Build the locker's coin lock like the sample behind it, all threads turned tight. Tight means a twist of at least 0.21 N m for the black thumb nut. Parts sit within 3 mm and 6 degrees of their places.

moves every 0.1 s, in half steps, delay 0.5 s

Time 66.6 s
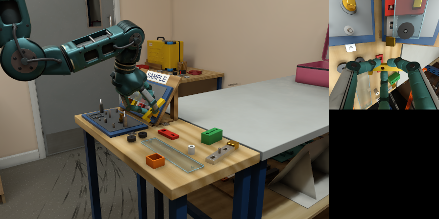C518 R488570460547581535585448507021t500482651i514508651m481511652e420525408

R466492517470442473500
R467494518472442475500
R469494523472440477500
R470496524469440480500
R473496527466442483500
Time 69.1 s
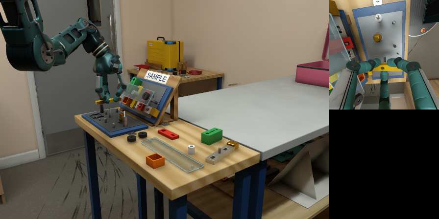C518 R453570490501600502400501501021t500482651i514508651m481511652e419522425

hold
hold
R500500500501498501500
R501500499503498503500
R500502497503498503500
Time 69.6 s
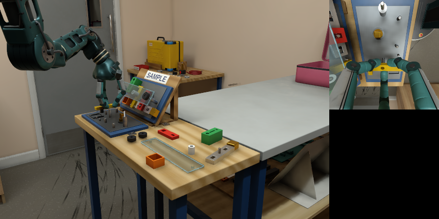C518 R451575491500600500400500492021t500482651i514508651m481511652e419522426

R500502497503498503500
R500504497503498503500
R500504497503498503500
R499506499
R500508500
R500510500
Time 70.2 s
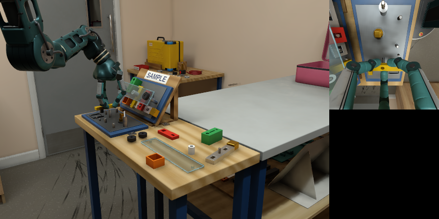C518 R451575491498600502400499491021t500482651i514508651m481511652e419522425

R500510500
R500514500
R500520500
R499524499
R499524499
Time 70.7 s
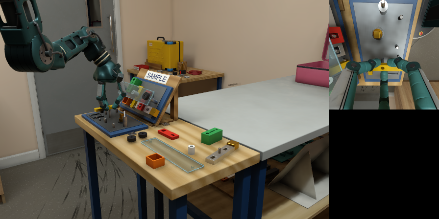C518 R451577491497600503401497490021t500482651i514508651m481511652e419523423

R500520500
R500514500
hold
R500502500
hold
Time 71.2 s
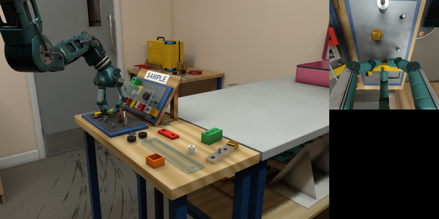C518 R451581491497600503401497490021t500482651i514508651m481511652e419523423

hold
hold
Rt500499500i499500499m505497498
Rt500491501i508504501m497502499
Rt500485501i513508501m491505500
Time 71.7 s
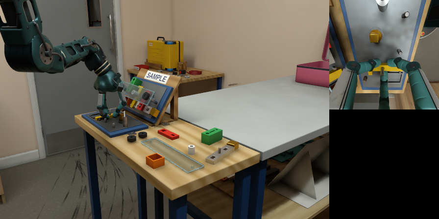C518 R451584491497600503401497490021t500483651i514508651m481511652e419523423

Rt500485501i514508501m491505500
Rt500488501i509505501
Rt500492501i506503501
Rt500495501
R501502499t500501500i498499500m503498499
Rt500506499i493496498m508495498
Rt500509498i490494497m510494497
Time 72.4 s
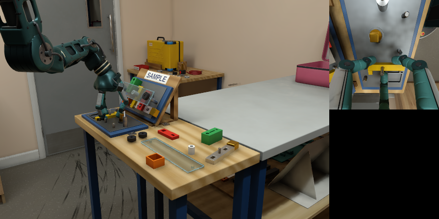C518 R451584491497600503401497490045t500469651i526515652m473515652e419523423

R500500500
R500496500t500497502i506503502m494504502
R500484500m491505503
R501472499t500495502
R511458492503506500500
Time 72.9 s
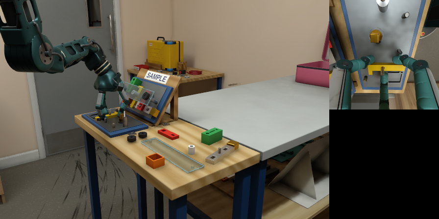C518 R451584491497600503401497490042t500468651i525514651m476514651e419523423

R525448480506514497500m499500500
R542450466510524493500
R557456452513534490500
R568464441520546486500
R578470433525556483500
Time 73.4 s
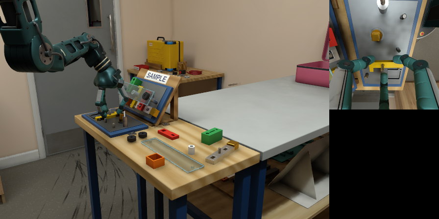C518 R451580491497600504401497490048t500467653i528516652m472516653e419523423

R585474429524562484500
R590474426520564486500
R593474426514564492500
R595474425511564497500
R598472425507564501500
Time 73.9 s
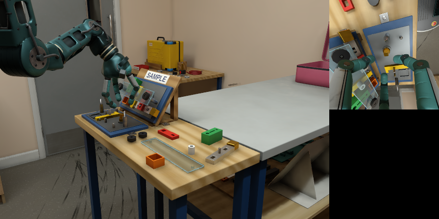C518 R465568479508598516402505521049t500467653i528516652m472516653e419524415

R599472424506564506500
R598472425504562507500
R599472426504560510500
R598472428503556514500
R595472428501554516500
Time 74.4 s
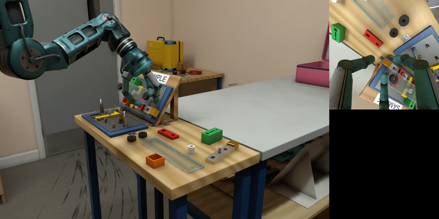C518 R490561459527594521431504572049t500467653i528516652m472516653e419525411

R588476432503548508500
R581478436506544500500
R574484441503536500500
R566488448500530506500
R555496462497522517500
